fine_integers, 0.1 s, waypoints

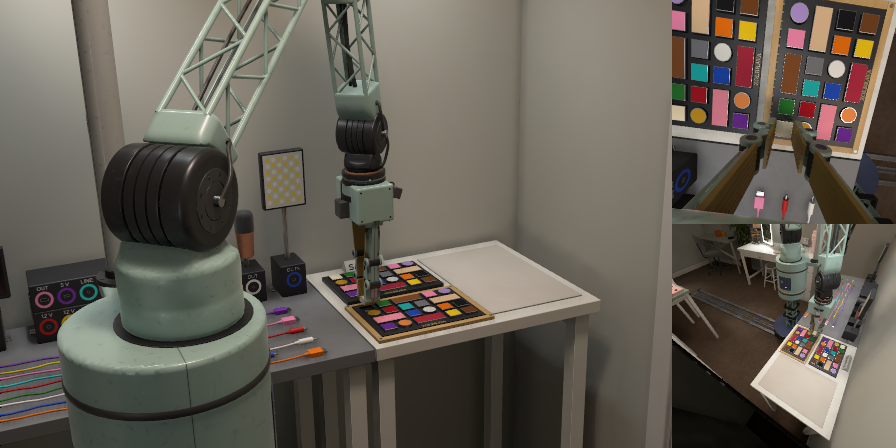R 508 454 56, 0 0 -100, -2 -100 0, 27. Base. Camera -182 -1168 795, 34 88 -32, 93 -37 -4
50790,45396,5642,31397,-243,32,2665,0,0,0

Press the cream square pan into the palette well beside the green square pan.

50447,45396,5537,31402,-233,-52,1796,0,-3,-3
